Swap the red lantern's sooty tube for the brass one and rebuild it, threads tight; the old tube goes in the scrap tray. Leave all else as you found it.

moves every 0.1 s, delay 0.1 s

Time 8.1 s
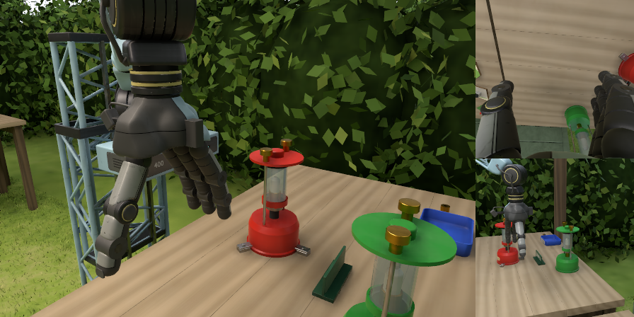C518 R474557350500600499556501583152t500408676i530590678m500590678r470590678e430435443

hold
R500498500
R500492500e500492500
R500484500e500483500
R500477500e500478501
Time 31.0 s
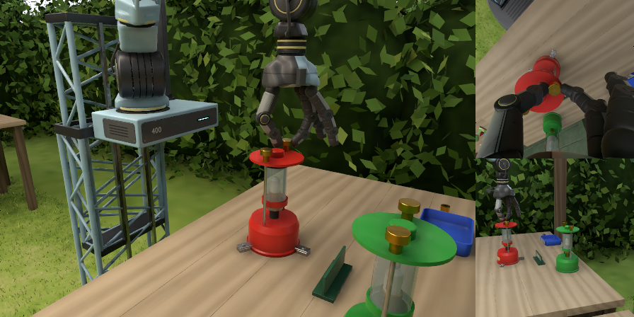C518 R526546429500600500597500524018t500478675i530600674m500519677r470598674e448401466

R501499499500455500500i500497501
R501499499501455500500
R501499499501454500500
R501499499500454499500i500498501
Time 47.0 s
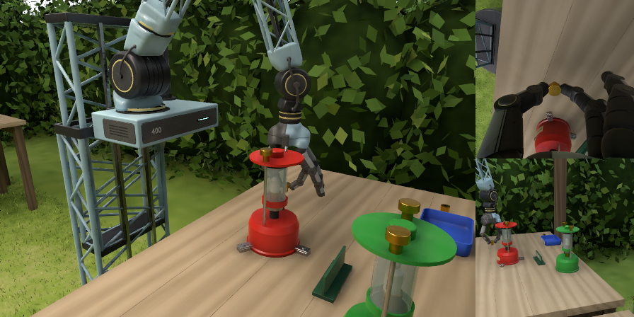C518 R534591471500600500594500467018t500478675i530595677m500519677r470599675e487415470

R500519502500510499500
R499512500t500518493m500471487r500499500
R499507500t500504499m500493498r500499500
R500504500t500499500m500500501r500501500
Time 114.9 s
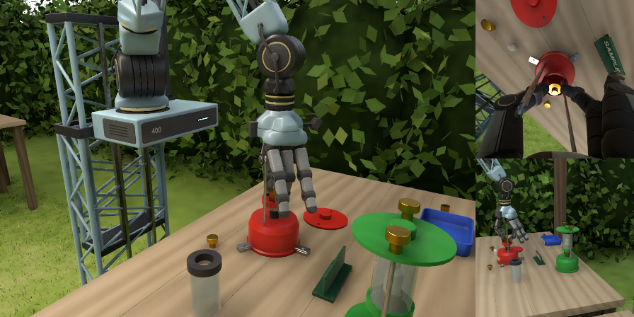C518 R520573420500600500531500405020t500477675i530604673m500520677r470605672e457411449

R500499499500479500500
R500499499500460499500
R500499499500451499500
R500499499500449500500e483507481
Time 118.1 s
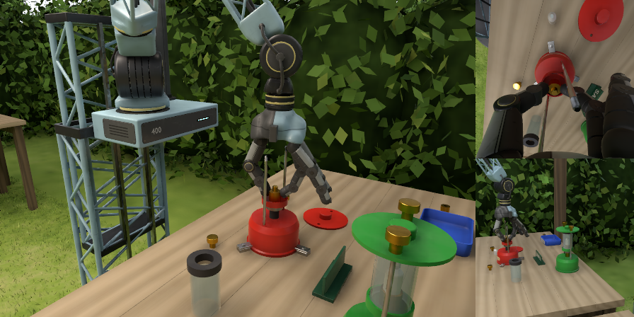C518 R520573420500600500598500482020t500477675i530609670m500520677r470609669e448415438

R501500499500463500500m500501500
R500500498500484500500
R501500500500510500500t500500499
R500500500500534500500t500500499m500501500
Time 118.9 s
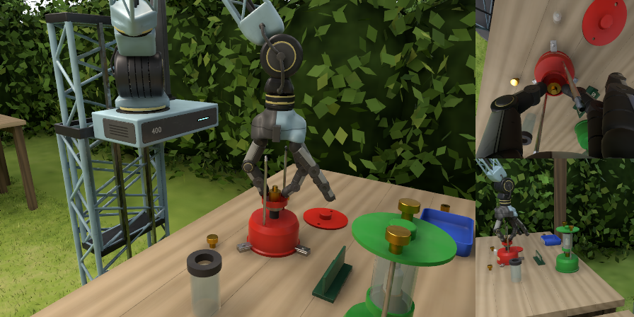C518 R520573419500600500596500473027t500473675i530605672m500524678r470614666e448415439

R501500501499550500500i500508494m500501500r500504497
R500500501499550501500t500499501i500510493r500511491e514494517
R500499500500550500500t500502501i500519485m500497501
R499500499500550500500t500504501
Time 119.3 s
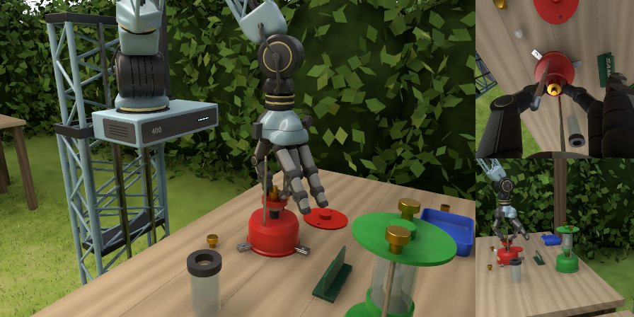C518 R520573420500600500558500419029t500472675i530606671m500524678r470616664e455412447

R500500500500536500500t500505500m500495500
R501500501500516500500t500501500m500494500
Rt500506498i500504496m500489496r500499501
Rt500517493i500500499m500473488r500494505
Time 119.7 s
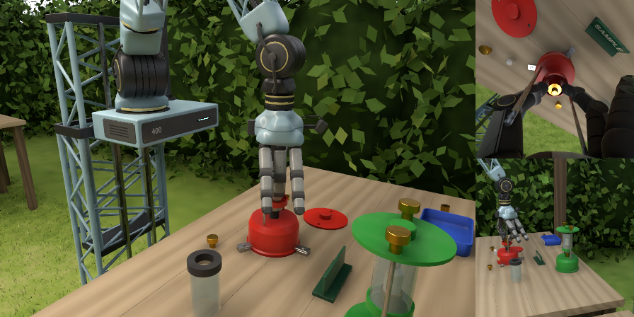C518 R520573419501600500499500400024t500475676i530620661m500522679r470624657e459410452

Rt500527488i500497503m500461479r500493506
R499499501500486500500t500529487i500495504m500458476r500492506
R499499500500465500500i500494504r500492506
R499499500500453500500i500494504r500492506
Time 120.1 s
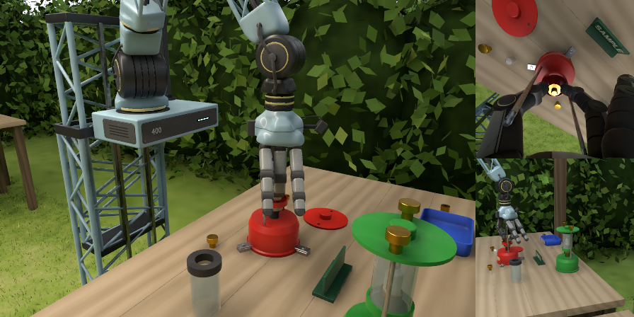C518 R520573419501600500507500400020t500477675i530616664m500520678r470618663e459410451

R499499500500450500500i500493505r500492505e484505481
R499499499500449500500i500492505r500492505
R499499499501449500500r500492505
R500499499501450500500i500497502r500492505
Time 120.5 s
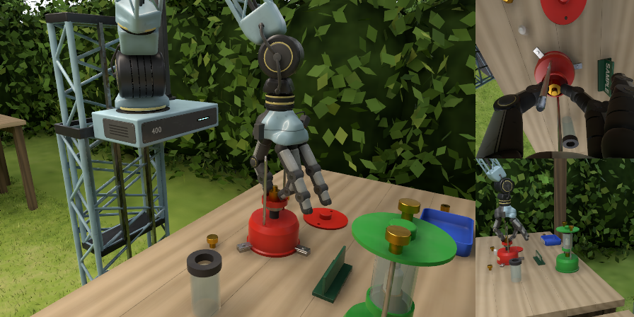C518 R520573420500600500573500431020t500477675i530607670m500520678r470608670e453412444

R500499498500450500500t500526488i500497501m500460478r500492504e482509480
R500499498500449499500t500513495i500499500m500479492r500499500
R500499498501450499500t500501500i500501499m500500501r500505497
R501499498500463500500t500499500m500501500
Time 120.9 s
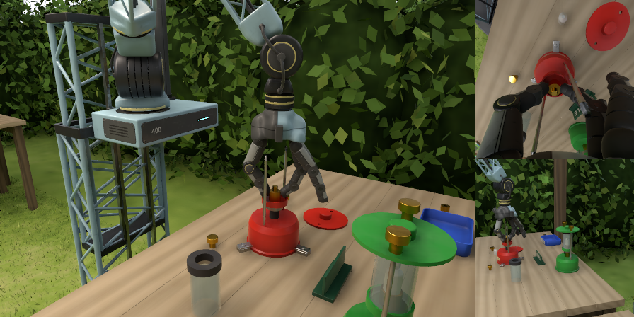C518 R520573420500600500600500501020t500477675i530602673m500520678r470599674e446416436

R501499498500483500500
R501500500500510500500t500500499i500500501m500500499
R500500500500534500500t500499499i500501500e511493512
R500500500500547501500t500497500i500499500m500503500
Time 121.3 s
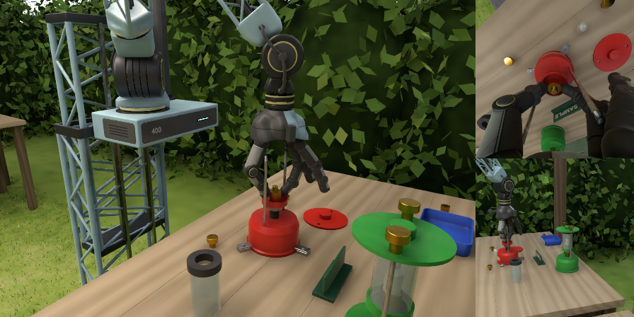C518 R520573419500600500596500527025t500474676i530605672m500523678r470605671e443418433

R500500500500550501500t500497500m500503500
R500500500500550500500i500500499r500502499
R500499500499550500500t500499500i500513491m500502500r500510493e514492518
R500499500499550500500i500516490r500514490
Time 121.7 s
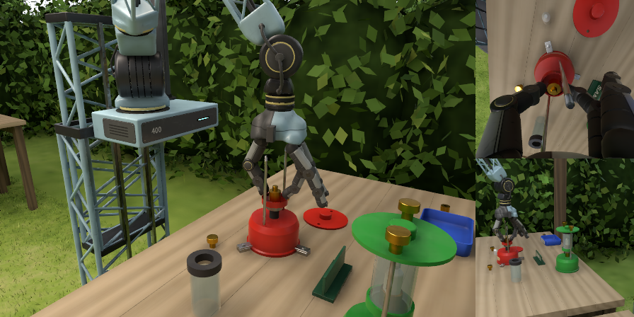C518 R520573419500600501589500455030t500472675i530599676m500525678r470605671e450414441

R500500500500550500500t500499501i500522484m500499500r500517488
R500500501500550500500t500503501i500520485m500495500
R500500501500550501500t500504500
R500500500500536501500t500505500m500495500
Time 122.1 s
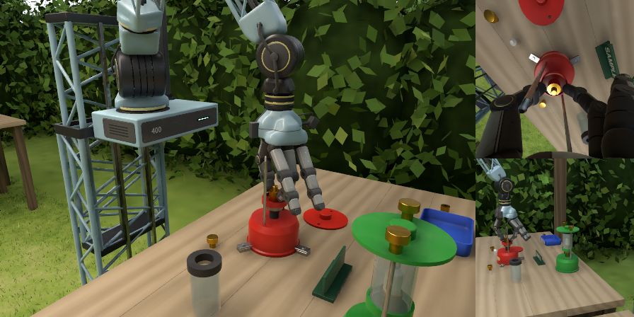C518 R520573419501600500541500409031t500471676i530613666m500525678r470621660e457411449

R500500500500515500500t500506500m500499500
R499500500500490500500t500502500e494501495
R499500500500466500500t500511496i500500499m500482493r500497503
R500500499500453500500t500521491i500496503m500465484r500493506
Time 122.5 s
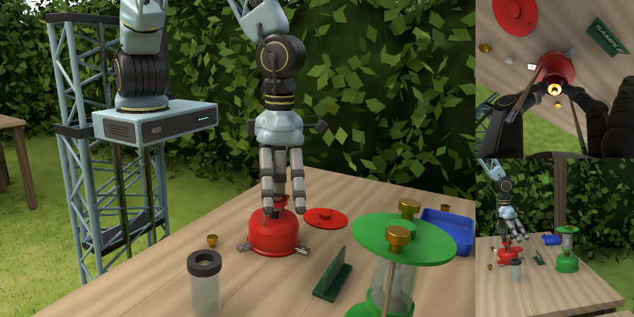C518 R520572420500600500507500400024t500475676i530623659m500523679r470624657e459410451

R500500500500450499500t500528487i500493506m500456476r500493506
R500499500500450499500i500494505m500458477r500492506e483506481
R500499500500450500500t500529487i500495504m500458477r500492506
R500499499501450500500i500495503r500492506
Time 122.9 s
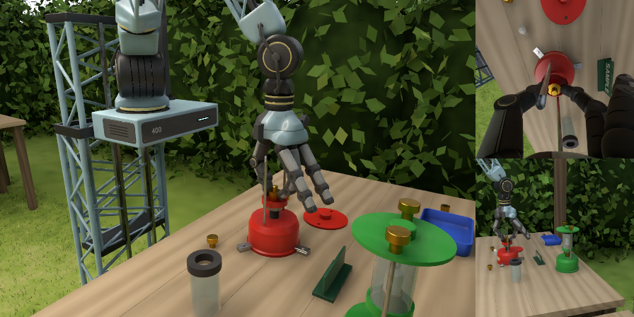C518 R520573420500600500573500431020t500477676i530614666m500520678r470617664e453412444

R500499499501450500500t500527487i500496503m500460478r500493505
R500499499500450499500t500513495i500501500m500479492r500499501e481511480
R500499499500450499500t500499500i500503498m500499500r500504497
R500499499500463500500m500501500r500505496
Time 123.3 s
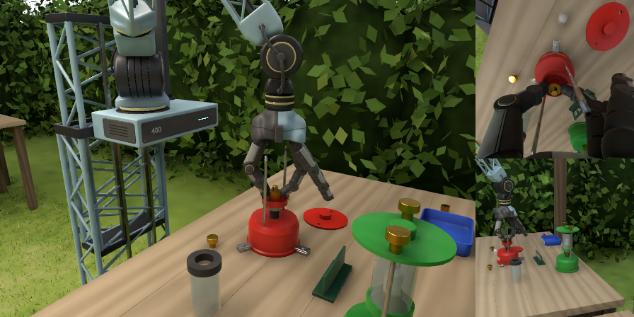C518 R520573420500600500600500501020t500476676i530610669m500520678r470609669e446416435

R501500499500484500500
R501500500500510500500t500499500m500500499
R500500500500534500500
R500500500500547500500t500496500i500502498m500503500e515491517
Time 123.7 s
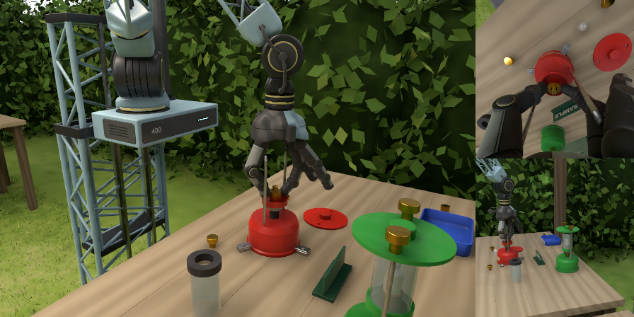C518 R520572419500600500596500527025t500474676i530611668m500522678r470614666e443418433

R500500501500551501500m500504500
R500500500500551500500t500497499i500502498m500502500
R500500500500550500500t500500499i500509493m500502500r500505497
R500499501500550500500t500501500i500510493r500507494e514494517
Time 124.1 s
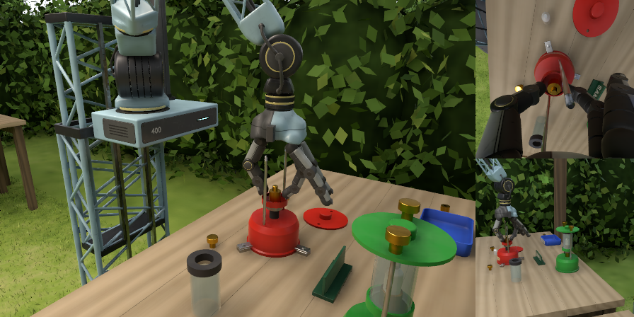C518 R520573419500600500593500463031t500471676i530608670m500525678r470614665e450414441

R499499500500550501500t500499500i500516487m500500501r500509492
R499500500500550501500t500503500i500513489m500496500
R500500500499549500500t500504500m500495500
R500500500499536500500m500494499
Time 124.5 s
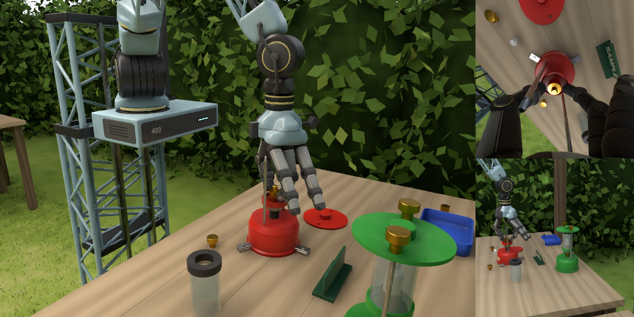C518 R520572419500600501541501409032t500471676i530617663m500526679r470622659e457411448

R500500500500516500500t500504501m500494500
R500500500t500504501m500499500
Rt500506498i500504497m500490496r500499502
Rt500516493i500501499m500474488r500496503
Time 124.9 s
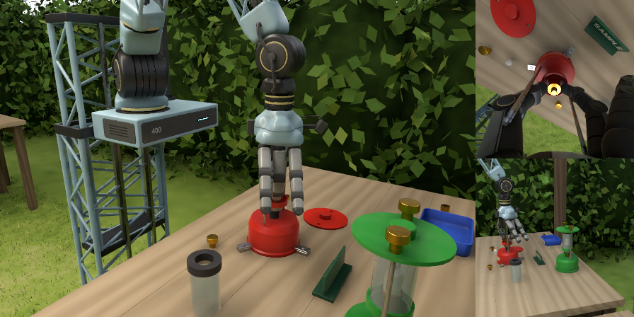C518 R520572419501600500499500400024t500474676i530620661m500521679r470624657e460410452

R500501500500486500500t500526488i500496503m500460478r500493506e495502493
R500500500500466500500t500527487i500492506m500458476r500492506
R500499500500453500500i500492506m500457477r500492506
R500499500500450500500i500492506m500458477r500492506e484505482
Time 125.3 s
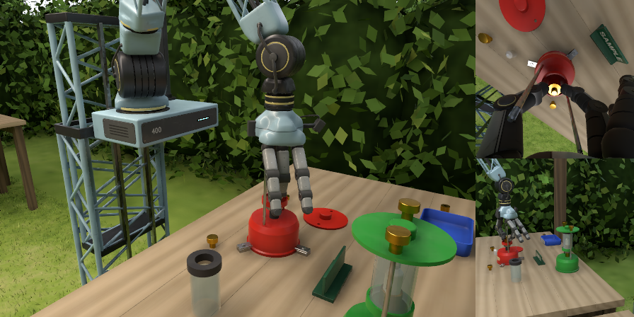C518 R520573419500600500515500401020t500477675i530619662m500520677r470619661e458411450

R500499500500450500500i500492505r500492505
R500499499501450499500i500492505r500492505
R500499499501450500500i500492505r500492505
R500499499500450500500t500526488i500492504m500460479r500492504e482510479
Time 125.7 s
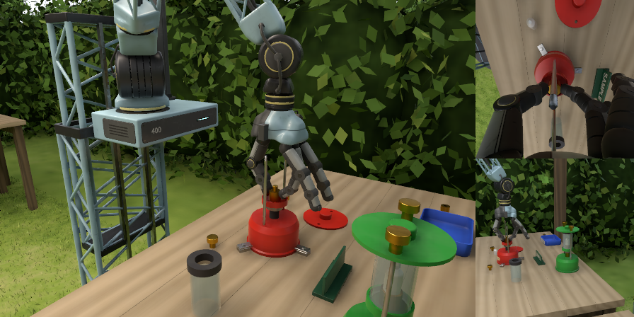C518 R520573420500600500579500439020t500477675i530608669m500520677r470609668e451413442

R500499499500450500500t500513495i500498501m500479492r500499501
R500499499501450500500t500501500i500505497m500500501r500505497
R501499499501464500500t500499500m500501500
R501500499500485500500
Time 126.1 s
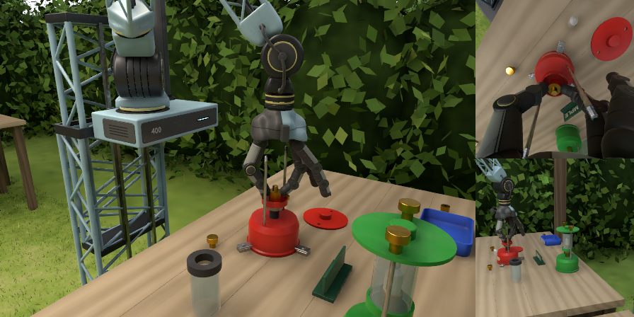C518 R520572420500600500598500521022t500476675i530603672m500521678r470605671e444417433

R500500499500510500500t500500499m500500499
R500500500500534500500t500499499m500500499
R500500500500547500500t500497499m500502499e515490518
R500500501500550500500t500497500
